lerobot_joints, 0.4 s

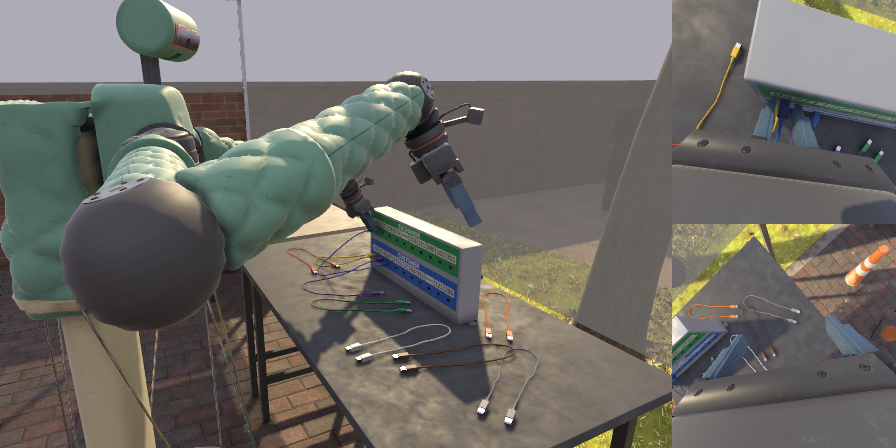R joints 97 91 -81 135 -105 88 -117, 571 -503 402, 47 -17 -87, -35 -94 0, 110. L joints 68 55 -81 129 -137 85 -98, 681 209 160, 52 7 -85, 13 -99 0, 23. Torso joints 718. Base. Camera 151 -1140 590, 28 92 -28, 96 -29 -2
{"right_j1.pos": 97.2, "right_j2.pos": 91.1, "right_j3.pos": -80.5, "right_j4.pos": 135.0, "right_j5.pos": -105.5, "right_j6.pos": 88.3, "right_j7.pos": -116.6, "right_grip.pos": 100, "left_j1.pos": 67.9, "left_j2.pos": 55.0, "left_j3.pos": -81.1, "left_j4.pos": 129.3, "left_j5.pos": -137.1, "left_j6.pos": 85.5, "left_j7.pos": -98.2, "left_grip.pos": 21, "t1.pos": 717.9, "forward.pos": 0.0, "left.pos": 0.0, "turn_left.pos": 0.0}

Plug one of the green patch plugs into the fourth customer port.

{"right_j1.pos": 97.2, "right_j2.pos": 91.1, "right_j3.pos": -80.5, "right_j4.pos": 135.0, "right_j5.pos": -105.5, "right_j6.pos": 88.4, "right_j7.pos": -116.6, "right_grip.pos": 100, "left_j1.pos": 67.8, "left_j2.pos": 55.0, "left_j3.pos": -81.1, "left_j4.pos": 129.5, "left_j5.pos": -137.2, "left_j6.pos": 85.6, "left_j7.pos": -98.1, "left_grip.pos": 22, "t1.pos": 717.9, "forward.pos": -0.2, "left.pos": 0.0, "turn_left.pos": 0.0}
